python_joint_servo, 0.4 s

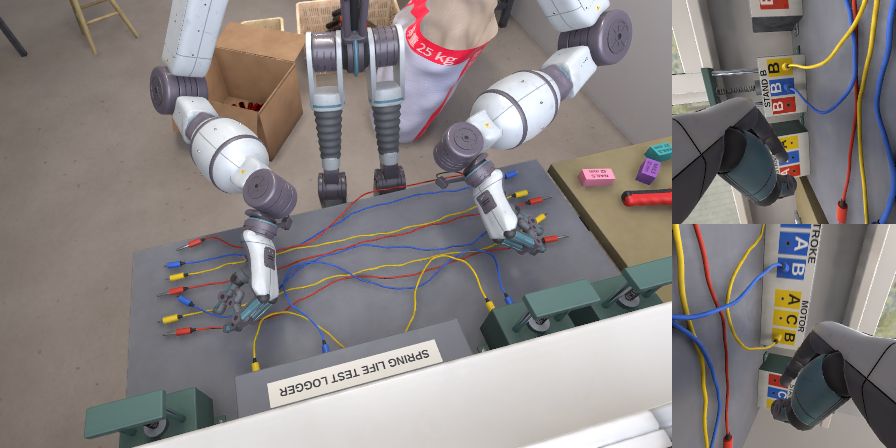R joints 17 33 -29 112 -33 -60 1, 646 -318 87, 44 -76 -48, 88 48 5, 10, tips 21 36 153, 23 80 155, 9 54 92. L joints 26 46 -54 120 -34 -92 26, 531 323 86, 22 84 -49, -97 22 -7, 10, tips 21 -37 153, 23 -80 155, 8 -54 92. Torso joints 530. Camera 966 -82 828, -57 -1 -82, 6 100 -6
right.servo_j([0.304, 0.578, -0.506, 1.955, -0.574, -1.054, 0.021])
right.gripper.move(0.010)
right.move_thumb(0.021, 0.036, 0.153)
right.move_index(0.023, 0.080, 0.155)
right.move_middle(0.009, 0.054, 0.092)
left.servo_j([0.455, 0.803, -0.941, 2.103, -0.602, -1.609, 0.453])
left.gripper.move(0.010)
left.move_thumb(0.021, -0.037, 0.153)
left.move_index(0.023, -0.080, 0.155)
left.move_middle(0.008, -0.054, 0.092)
torso.move(0.530)

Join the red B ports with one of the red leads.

right.servo_j([0.326, 0.471, -0.432, 1.867, -0.692, -1.262, 0.097])
right.move_index(0.023, 0.080, 0.154)
right.move_middle(0.009, 0.055, 0.092)
left.servo_j([0.439, 0.718, -0.878, 2.030, -0.621, -1.826, 0.494])
left.gripper.move(0.009)
left.move_index(0.023, -0.079, 0.155)
